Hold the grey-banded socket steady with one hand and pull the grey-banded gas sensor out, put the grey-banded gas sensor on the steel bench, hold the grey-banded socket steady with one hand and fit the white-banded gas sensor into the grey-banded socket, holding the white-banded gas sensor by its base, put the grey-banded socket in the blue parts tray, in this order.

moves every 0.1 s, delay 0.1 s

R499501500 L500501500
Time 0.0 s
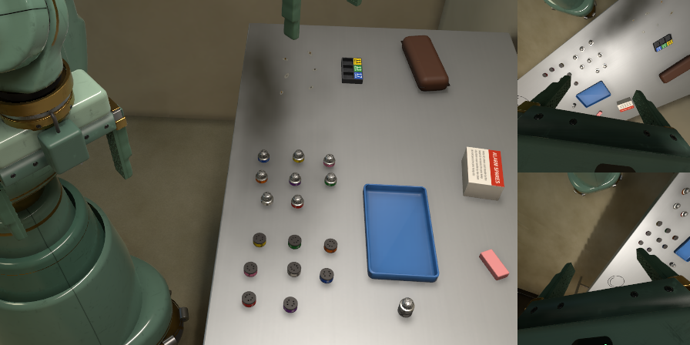C548 R453614340500600500575500566110e384560317 L522612417500600500576500565110e510587483

R500503500 L500504500
R500509500e501506499 L500510500e501505499
R500518500e502514496 L500517499e502512499
R500525499e502520494 L500524499e502517499
R501528499e503522493 L501528499e502519501
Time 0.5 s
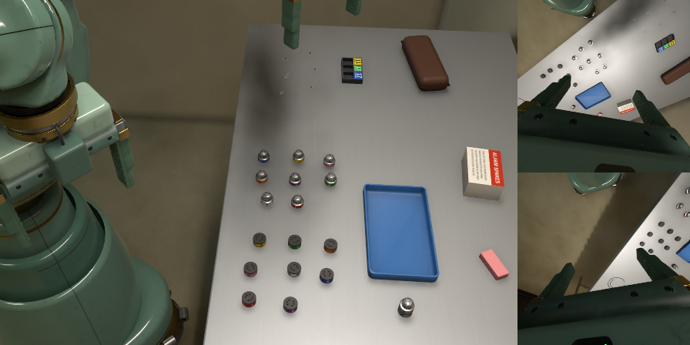C548 R453619340500600500575500566110e385563316 L522616417500600500576500565110e510590483

R500525500e503521494 L500526500e502518500
R500523500501500500500e503520494 L500523500e502517499
R499522500e503519494 L499522500500500501500e502517499
R499520500e503518495 L499521500e502515499
R499521501e503519494 L499522500e501515500
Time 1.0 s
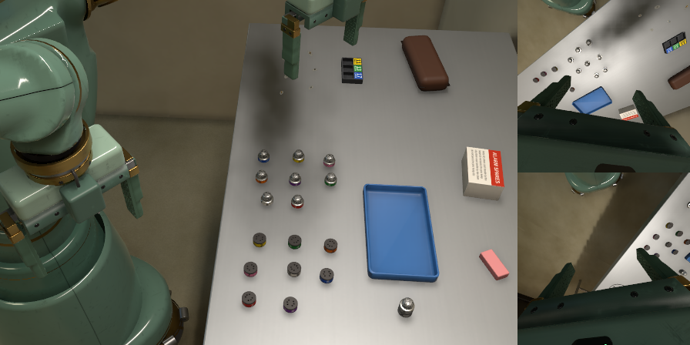C548 R454631340500600501575499566110e386575312 L523628417500600500576500565110e511600484

R499521501e503519494 L500521500e501516500
R499522500e504520494 L500522500e501516500
R499522500e504520494 L499522500e501516500
R499520501499500500500e504519494 L499521500e500516501
R499516502e503517495 L499516501500500499500e500515500
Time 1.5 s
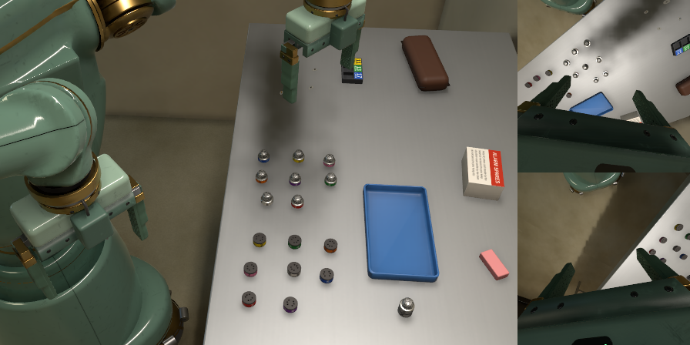C548 R453642340500600501575499566110e388586308 L523640417500600500576500565110e511609484

R499509502e502511497 L498509501e500509500
R498503501
hold
hold
hold
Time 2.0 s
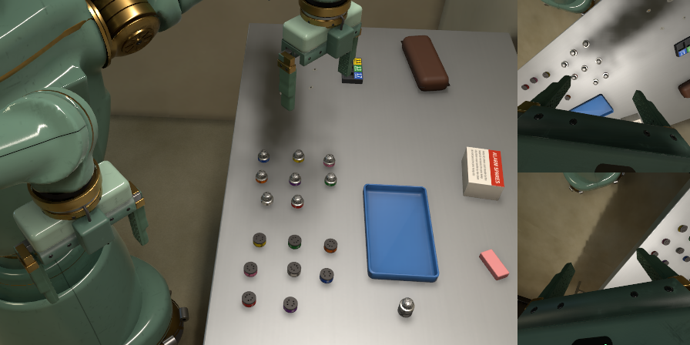C548 R453645340500600500575500566110e389591307 L522643417501600500576500565110e511614485

hold
R506503501503504503495 L503504493499503500496
R512504503506508505487 L506506484499506500488e506494487
R517506503509511507500 L511510472500510500500e511492476
R518506503511512508493 L514512463500512500491e514491467
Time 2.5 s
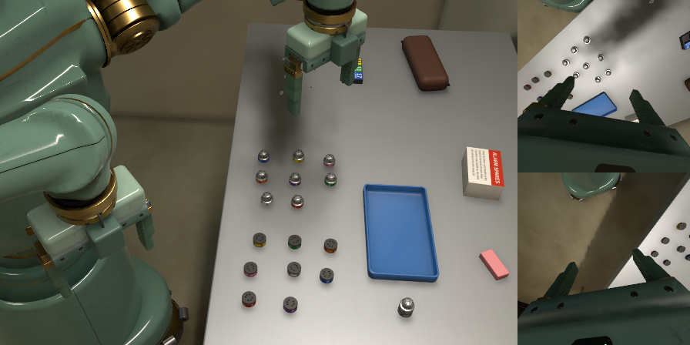C548 R455646341497600504579500562097e392593308 L523644414500600499578500562098e512613483

R519506504512513508500 L516513457500514500500e514490462
R519506504513513507492 L517513456499515500492e512490461
R519506504513512506500 L517514456499515500500
R519505504513513506493 L516514456499515499491
R519506504513513505500 L516514456499515499500
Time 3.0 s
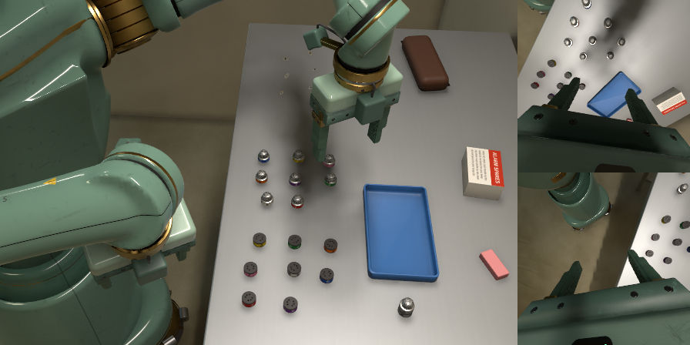C548 R467648343486594530591500541075e402600311 L532650391499600501592500539072e519608463

R520506504513513504492 L517513456499515500491
R520506504514513504500 L517513456499515500500
R519506504514513503493 L517513456499515499492
R519506504514513502500 L517514456499515499500
R519506504514513502492 L516514456499515499491
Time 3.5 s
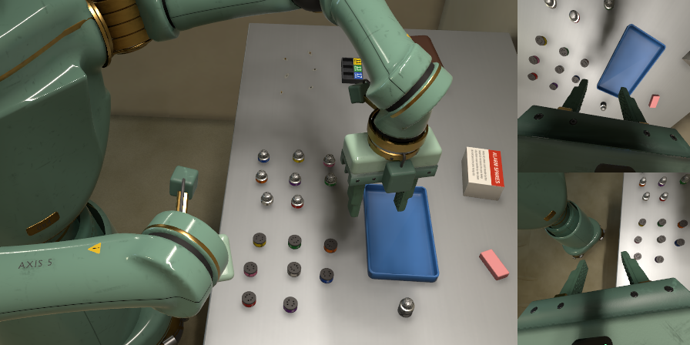C548 R476650344489584553598500521060e410610314 L540656370499600501599501515055e521610439

R519506504514513501500 L516514457499514499500
R520506504514513500493 L517514459499514499494
R520505504515513500500 L515516462499513499500
R519505504515513500495 L512519469499511499500
R517505504512512499500 L507520482
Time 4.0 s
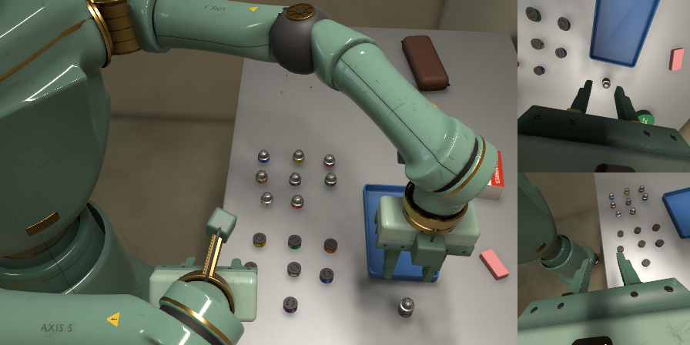C548 R488653346503565576600501495040e414621316 L549664346499600500599501488040e516617412

R513504503510509498500 L503518493
R508502502506505498500 L501511499499501499500
hold
R500501501500501500500
R499501501
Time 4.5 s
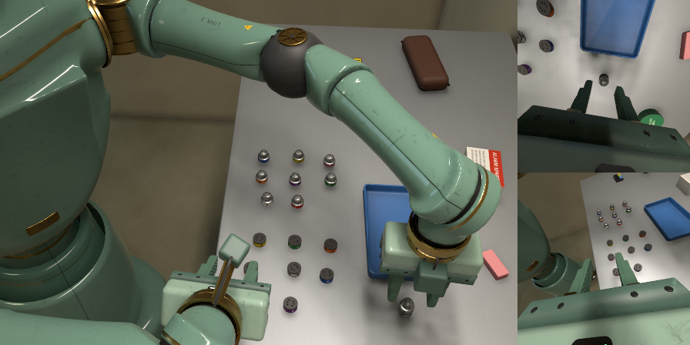C548 R493654347513555582599500485040e414628316 L550670343499600500599500484040e512622405

hold
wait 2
R499501501 L499501501
hold
R499501501 L499501501
hold
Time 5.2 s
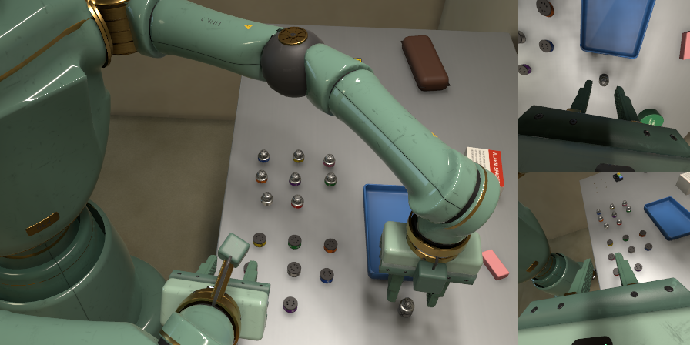C548 R492655347513555582599500484040e414628315 L550670343500600500599500484040e513622405

hold
L499508501500500500492
L499516502500500500491
L500519502
L500515501
R499500501 L499509501
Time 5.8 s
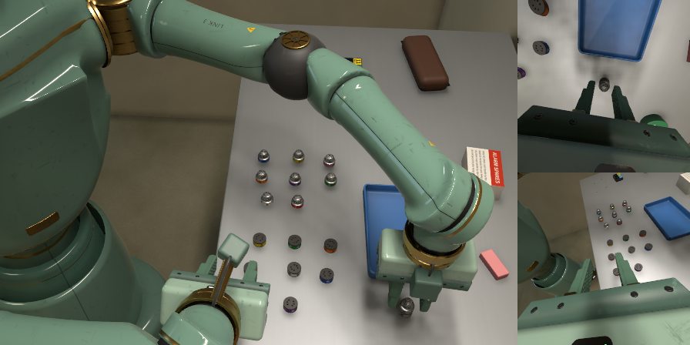C548 R492655347513555582599500484040e414628315 L550675344500600500599500484031e513624406

hold
L500501501
hold
L499501500500500499469
hold
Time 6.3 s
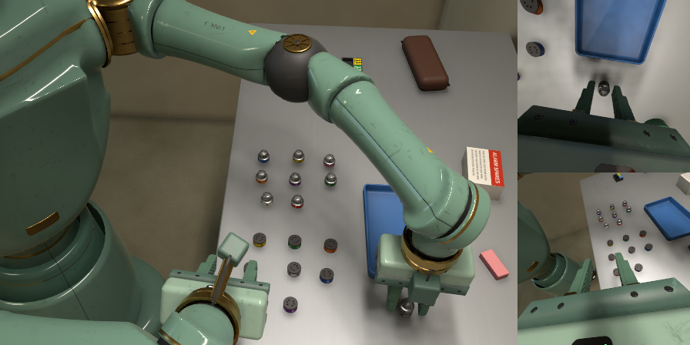C548 R492654347513555582599500484040e414628315 L550677344499600500599500484031e514625407

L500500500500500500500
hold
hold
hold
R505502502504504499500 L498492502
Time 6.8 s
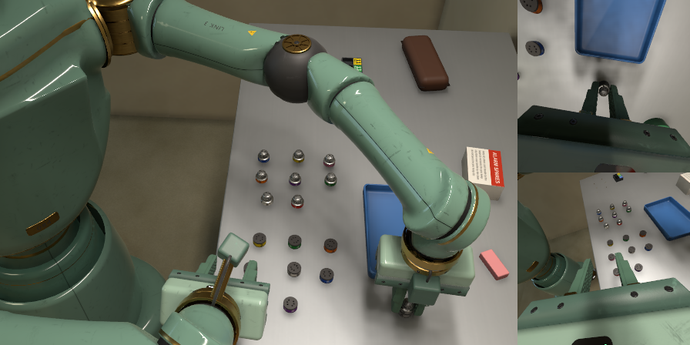C548 R492654347513555582599500484040e414628315 L550677344500600500599500484019e514625406

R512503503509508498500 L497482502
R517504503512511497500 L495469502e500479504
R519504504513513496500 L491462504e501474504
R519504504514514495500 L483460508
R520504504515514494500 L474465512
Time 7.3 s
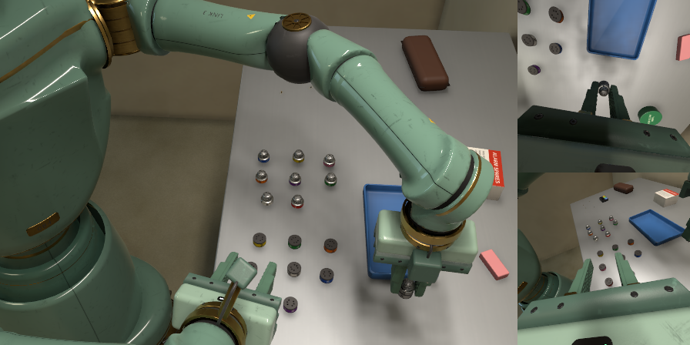C548 R500656348529539587595500468040e413635314 L548664345500600500599500484020e514619409

R521504504514514494500 L465477517
R521504504514514493500 L459488519
R520504504513514492500 L457495520
R520505504513514492500 L459498519
R518504503511512493500 L468500515
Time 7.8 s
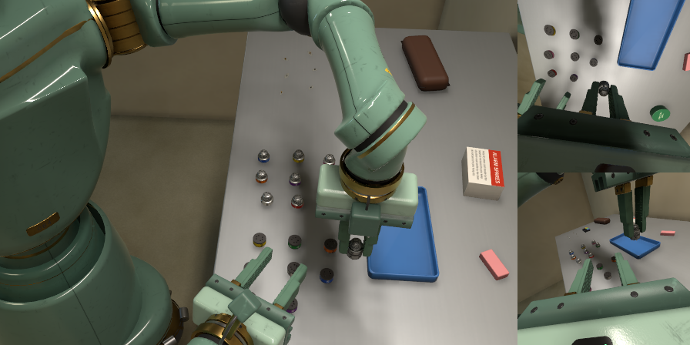C548 R510658350553513584584500446040e410650314 L529655354501600499599499484019e519610424

R515503503509510494500 L477501511
R509502502505506496500 L488501506
R503502501502503498500 L495501502
R500501500
L499501500
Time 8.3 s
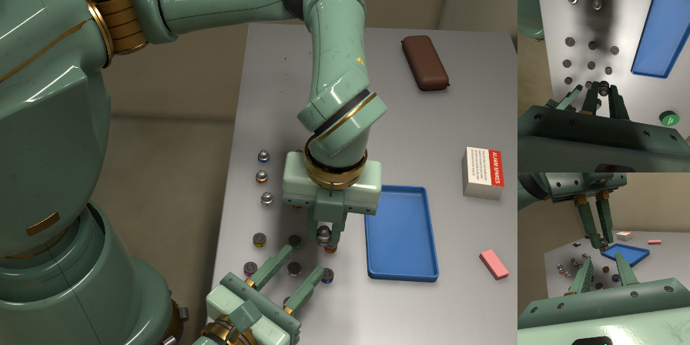C548 R516659351563500578578500437040e409658318 L521655358500600500599500484019e520609430

R500500501500500500497
R505499506
R510498511500500500496
R512498514
R512499515500500500497
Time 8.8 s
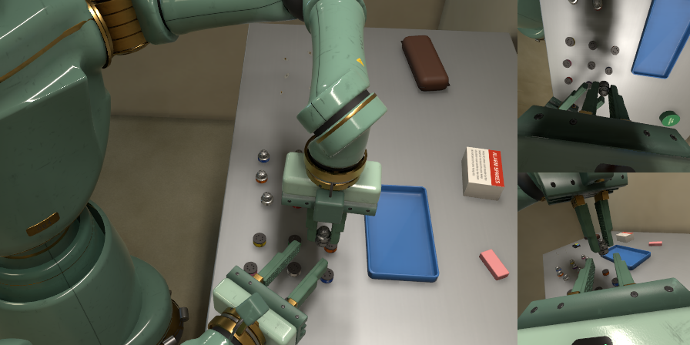C548 R518658353563500577577500437034e411658320 L521655358500600500599500484019e520609430

R511500514
R510501512
R506501507
hold
hold
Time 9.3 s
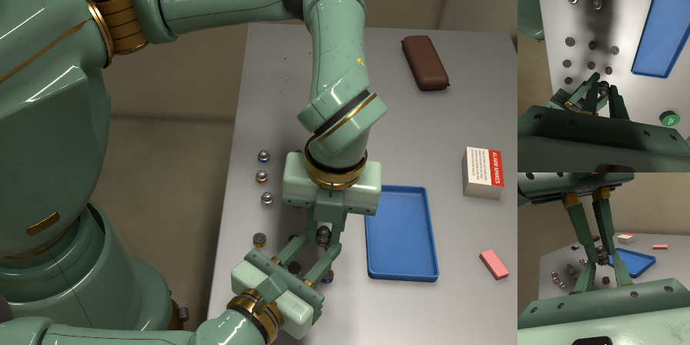C548 R523658359563500578578500437031e416656326 L521655358500600500599500484019e520609430

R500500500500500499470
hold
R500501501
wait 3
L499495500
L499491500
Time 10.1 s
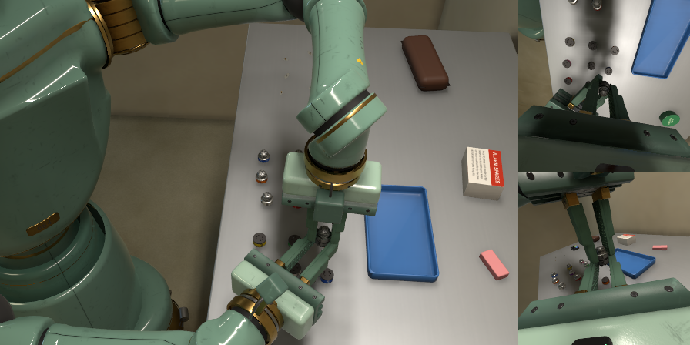C548 R523658359563500578578500437019e416656326 L521655358500600500599500484019e520609430

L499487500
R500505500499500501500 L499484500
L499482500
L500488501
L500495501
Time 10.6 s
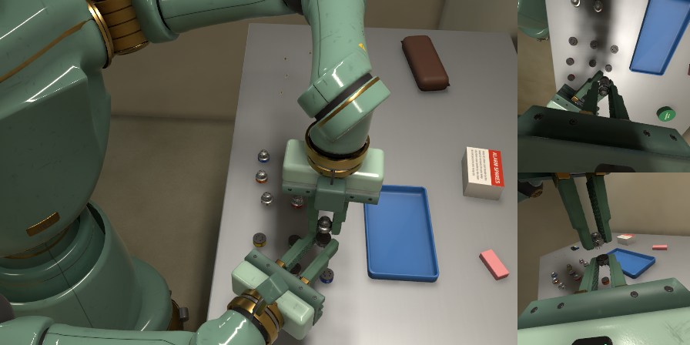C548 R523658359563500578578500437019e417656326 L521650358500600500599500484019e519606430

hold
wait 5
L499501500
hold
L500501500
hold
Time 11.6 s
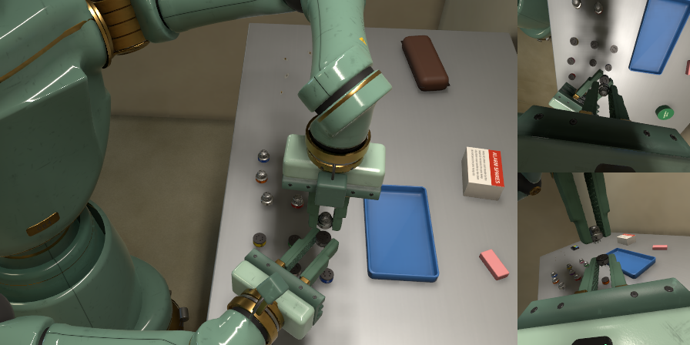C548 R523658359563500578578500437019e417656326 L521647358500600500599500484019e518605429

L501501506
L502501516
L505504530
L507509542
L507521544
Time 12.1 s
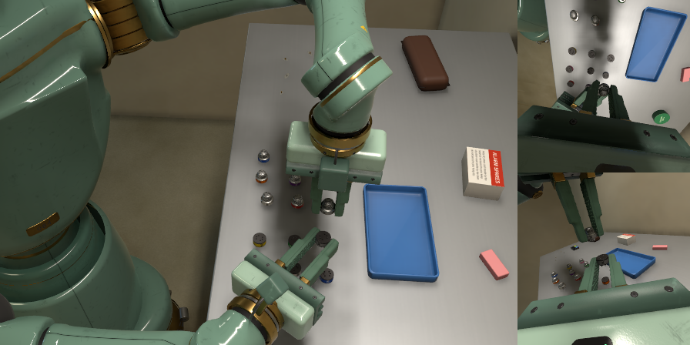C548 R523658359563500578578500437019e417656326 L523649366500600500599500484019e520606436

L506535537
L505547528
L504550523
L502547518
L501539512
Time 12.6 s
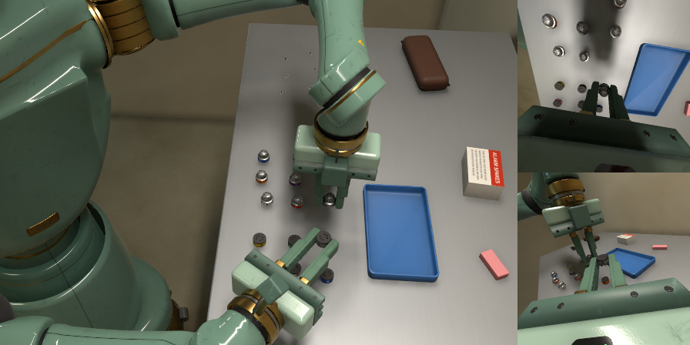C548 R523658359563500578578500437019e416656326 L526669382499600500599501484019e523617454

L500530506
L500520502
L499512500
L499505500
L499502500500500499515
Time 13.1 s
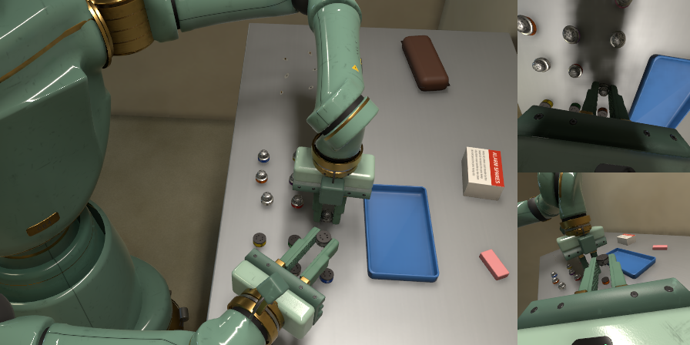C548 R523658359563500578578500437019e417656326 L526680384499600500599501484019e523624457

hold
hold
L500501501
hold
hold
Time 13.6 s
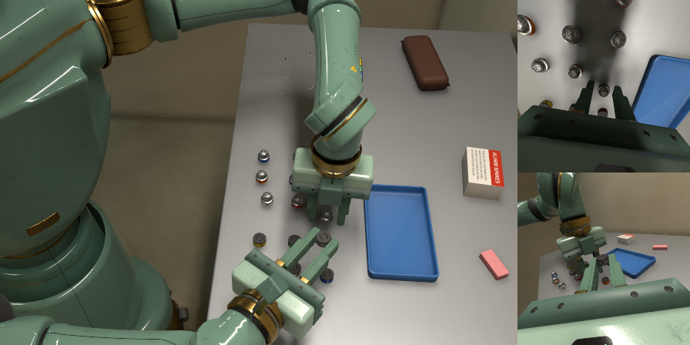C548 R523658359563500578578500437019e417656326 L526680384500600500599500484034e523624457

hold
L499489500
L497478501e498484502
L485474505e497482507
L471479511500500500505e497488509
Re499499496 L459490516e497495514
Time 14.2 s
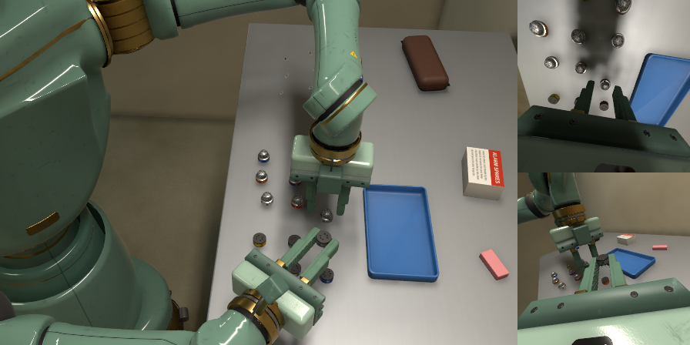C548 R523658359563500578578500437019e417655327 L524673385500600500599499484034e522620458

L454501518e497499514
L459505516e497497509
L470506512
L484504506
hold
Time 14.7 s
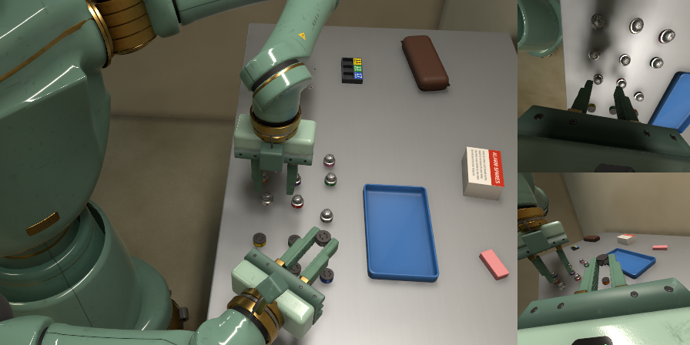C548 R523657359563500578578500437019e417655326 L505672393501600500599499484039e521618464

hold
hold
L499509500500500501493
L498516500
L499518501
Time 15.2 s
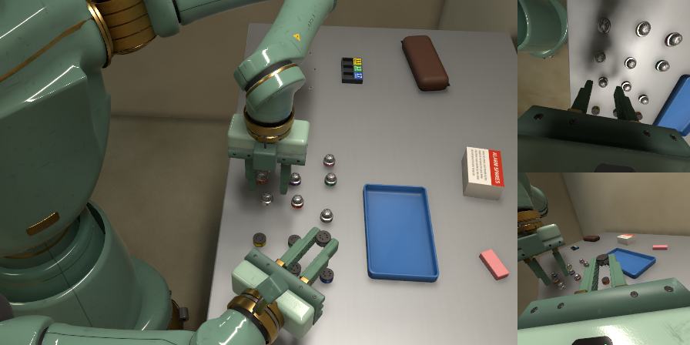C548 R523658359563500578578500437019e417655326 L503672393500600500599500484039e521619464

L499515501
L499510500
hold
hold
L500501501500500499468
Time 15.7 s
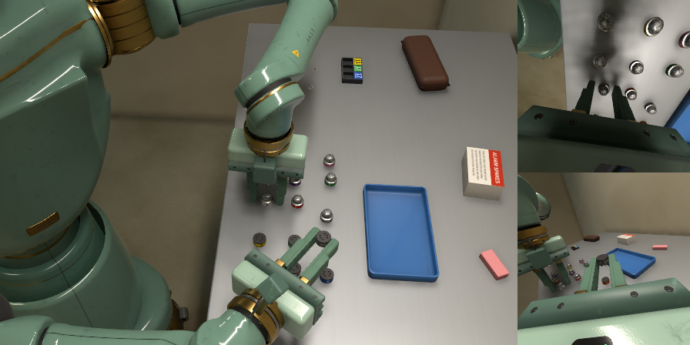C548 R523658359563500578578500437019e417655326 L503679393499600500599501484032e521622464

hold
hold
hold
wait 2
L499490500
L500477499
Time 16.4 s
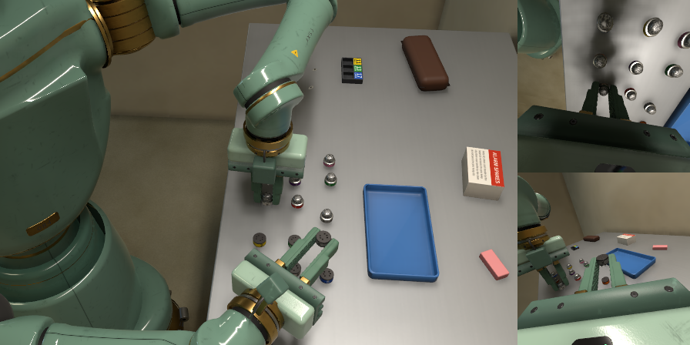C548 R523658359563500578578500437019e417655326 L503679393500600500599500484019e521622464

L503463492
L508456484500500501500
L513457473
L517463465
L519467460
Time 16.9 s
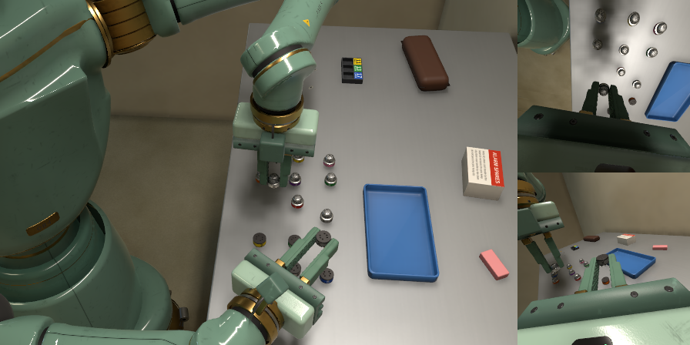C548 R523658359563500578578500437019e417655326 L506661387499600500599501484019e521613458

L521471458
L523478456
L523486456
L519493463
L514497473
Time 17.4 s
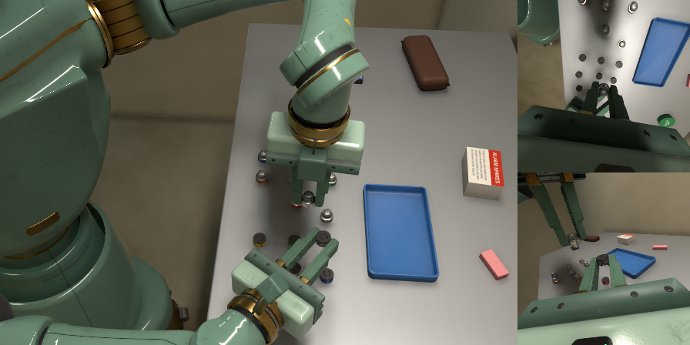C548 R523658359563500578578500437019e417655326 L516648368499600501599501484019e520605437

L507499486
hold
hold
hold
L500501500500480500500
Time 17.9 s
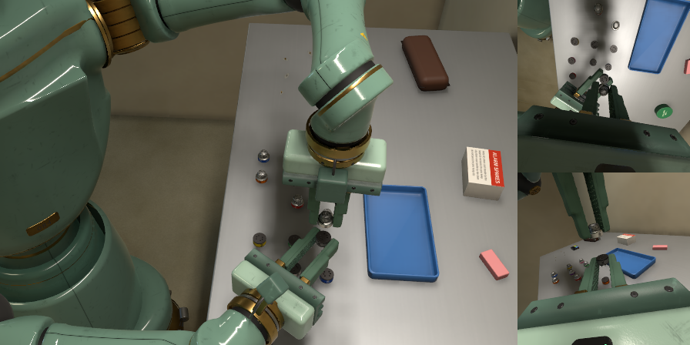C548 R523658359563500578578500437019e417655326 L521646358500600500599500484019e518605429

L500501500500460500500
L499500500500451500500
L499501501500451500500
L499501501500451500500
L499501500500453500500
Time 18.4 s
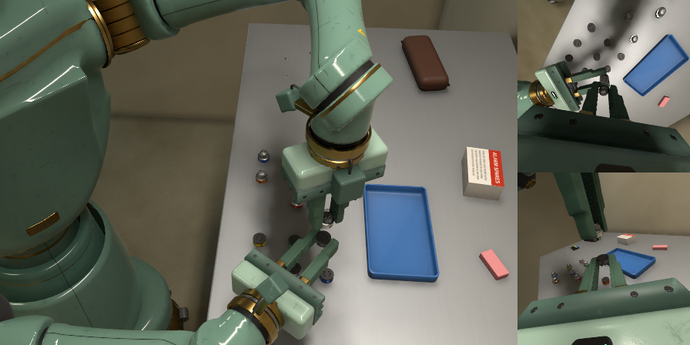C548 R523658359563500578578500437019e417655326 L521646358500600500593500537019e517599430

L499503500500466500500
L499507501500480500500
L500510501500488500500
L500509501500491500500
L499505501500495500500
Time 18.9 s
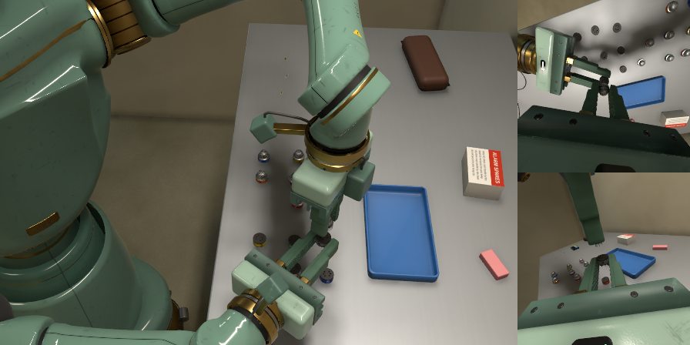C548 R523658359563500578578500437019e417655326 L521648358500600500555500584019e515596430

L499502501500498500500
hold
hold
L499506500
L499510501
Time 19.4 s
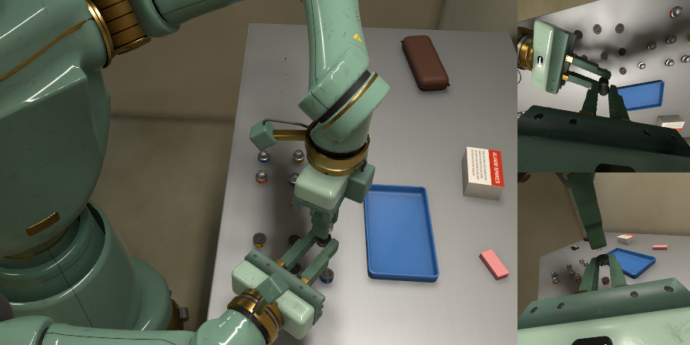C548 R523658359563500578578500437019e417655326 L521650358500600500549500587019e515596430

L499511501
L500508501
L499507501
L499508501
L499509501
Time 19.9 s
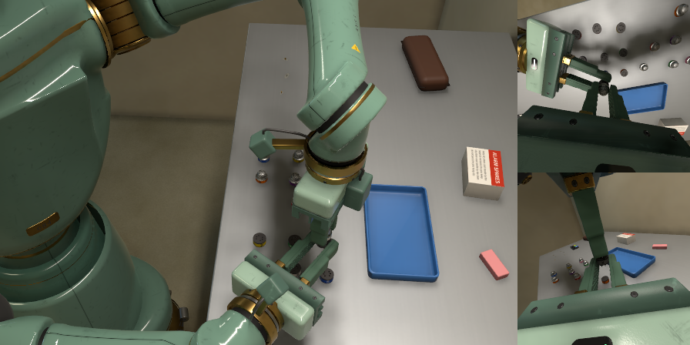C548 R523658359563500577577500437019e417655326 L521653358500600500549500587019e516598431

L499509502
L499509502
L499509502e499498499
L499510501
L498510501
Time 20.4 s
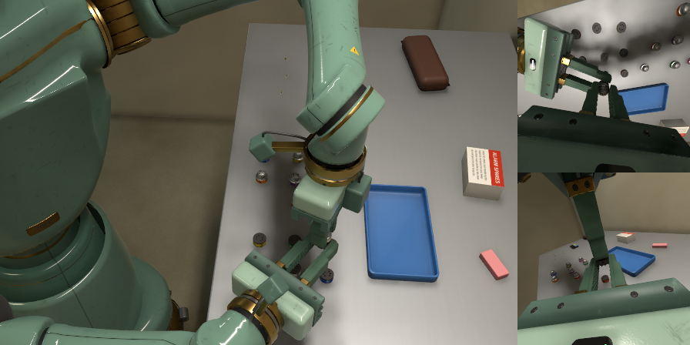C548 R523659359563501577577500437019e416655326 L521655358500600499549501587019e516598431

L499510502
L499509502
hold
hold
L499505501
L499501501
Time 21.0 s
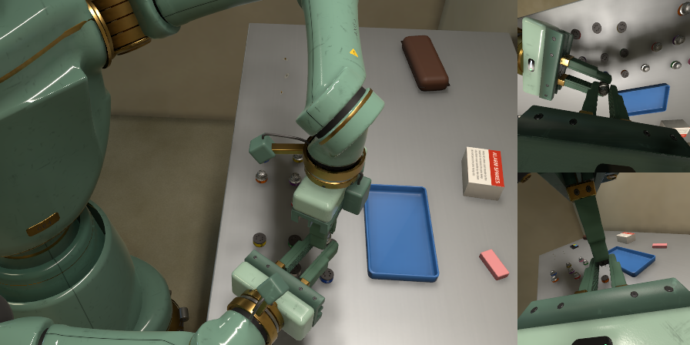C548 R523659359563501578578500437019e416655326 L521655358500600499549501587019e516598431

L499500501
L499500501
L499499500
L499499500
hold
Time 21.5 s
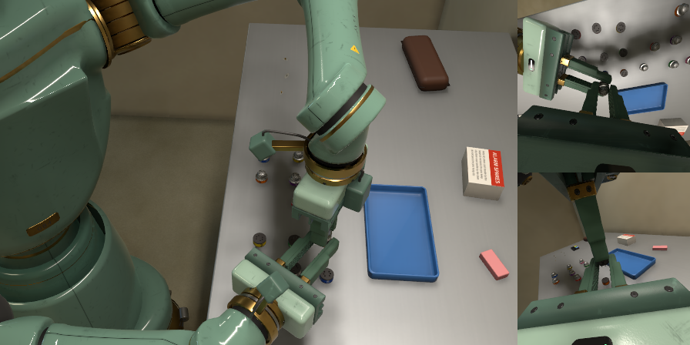C548 R523657359563500578578500437019e417655326 L521654358500600500549500587019e516597430

hold
L499501501
R499502500499500500526 L499502501
L499502500
hold
hold
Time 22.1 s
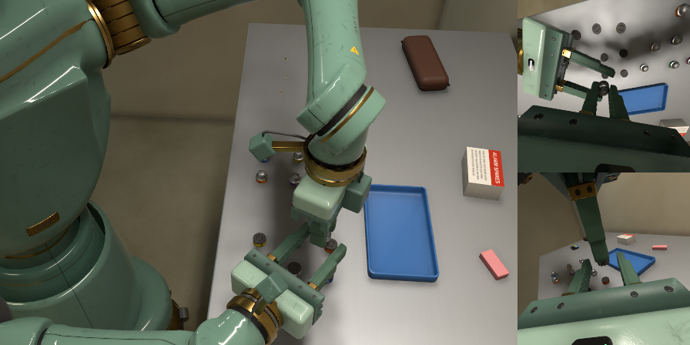C548 R523658359563500577577500437045e416655325 L521654358500600500549500587019e516597431

R499501500 L501500502
R495501495 L505498508
R491501489 L511497515
R487501484 L521501522
R485501483 L529507528
R486501484 L534514530
